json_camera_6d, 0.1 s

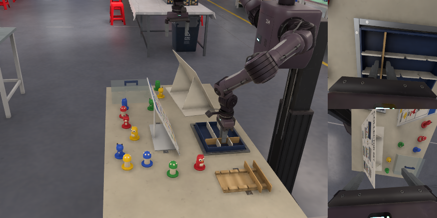R 73 -425 1762, -3 89 46, -92 16 -37, 110. L 283 143 1503, -3 89 46, -16 -46 88, 20. Base. Camera 840, 3 -89 -46
{"right": {"position": [0.073, -0.425, 1.762], "rotation": [0.401, 0.428, -0.810, -0.916, 0.162, -0.367], "gripper": 0.110}, "left": {"position": [0.283, 0.143, 1.503], "rotation": [-0.988, 0.049, -0.150, -0.155, -0.456, 0.876], "gripper": 0.020}, "base": [0.000, 0.000, 0.000]}

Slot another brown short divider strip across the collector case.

{"right": {"position": [0.073, -0.425, 1.762], "rotation": [0.401, 0.429, -0.810, -0.916, 0.162, -0.367], "gripper": 0.110}, "left": {"position": [0.285, 0.126, 1.488], "rotation": [-0.975, 0.080, -0.209, -0.222, -0.452, 0.864], "gripper": 0.024}, "base": [0.000, 0.000, 0.000]}
